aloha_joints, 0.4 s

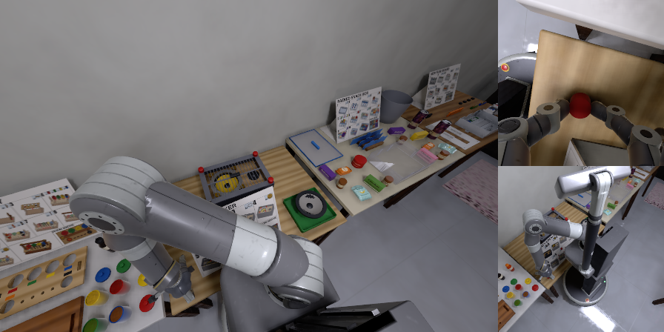R joints -59 49 10 129 -69 9 112, 196 351 26, 0 0 -100, 95 31 0, 24, tips 0 -26 176, 30 112 167, 0 21 178, -30 112 167. Torso joints 817. Base. Camera 13 132 942, 61 -21 -77, -32 -95 0
[-1.024, 0.847, 0.178, 2.247, -1.213, 0.165, 1.954, 0.16, 0.000, -0.026, 0.176, 0.030, 0.112, 0.167, 0.000, 0.021, 0.178, -0.030, 0.112, 0.167, 0.817, 0.000, 0.000, 0.000]

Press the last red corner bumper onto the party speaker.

[-0.942, 0.802, 0.260, 2.266, -1.180, 0.237, 1.862, 0.06, 0.000, -0.017, 0.173, 0.030, 0.099, 0.175, 0.000, 0.007, 0.173, -0.030, 0.100, 0.175, 0.817, 0.000, 0.000, 0.000]
